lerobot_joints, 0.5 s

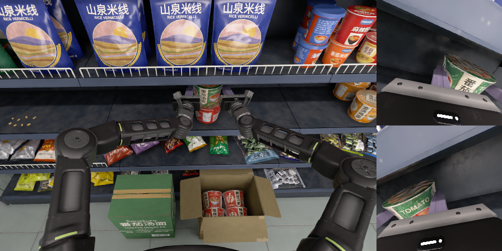R joints 52 72 63 97 -15 -35 118, 790 -184 190, 98 18 -7, 17 -98 -12, 0. L joints 17 75 49 88 -1 -55 121, 790 -33 190, 98 -17 -7, -16 -98 13, 0. Torso joints 575. Camera 53 -4 753, 67 -2 -74, -2 -100 0
{"right_j1.pos": 51.5, "right_j2.pos": 72.2, "right_j3.pos": 63.2, "right_j4.pos": 97.4, "right_j5.pos": -15.0, "right_j6.pos": -34.5, "right_j7.pos": 117.6, "right_grip.pos": 0, "left_j1.pos": 17.0, "left_j2.pos": 74.9, "left_j3.pos": 48.8, "left_j4.pos": 88.0, "left_j5.pos": -0.6, "left_j6.pos": -55.0, "left_j7.pos": 120.7, "left_grip.pos": 0, "t1.pos": 575.3}

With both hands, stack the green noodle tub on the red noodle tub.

{"right_j1.pos": 53.1, "right_j2.pos": 74.2, "right_j3.pos": 63.7, "right_j4.pos": 96.6, "right_j5.pos": -18.0, "right_j6.pos": -33.0, "right_j7.pos": 118.0, "right_grip.pos": 0, "left_j1.pos": 15.3, "left_j2.pos": 76.6, "left_j3.pos": 47.5, "left_j4.pos": 86.3, "left_j5.pos": -1.6, "left_j6.pos": -55.3, "left_j7.pos": 121.8, "left_grip.pos": 0, "t1.pos": 577.3}
